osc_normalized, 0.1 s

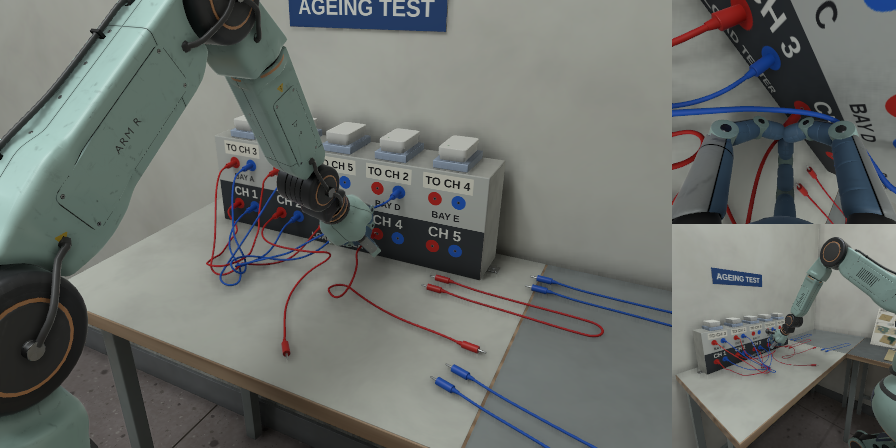R 626 80 54, 70 6 -71, 42 -84 35, 1, tips 0 -8 133, 5 4 131, -8 7 133. Base. Camera -153 -468 546, 71 56 -43, 61 -79 -3

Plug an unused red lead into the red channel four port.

[0.017, -0.003, -0.005, 0.000, 0.000, 0.000, 1.00, 0.000, 0.000, 0.000, 0.000, 0.000, 0.000, 0.000, 0.000, 0.000, 0.000, 0.000, 0.000]
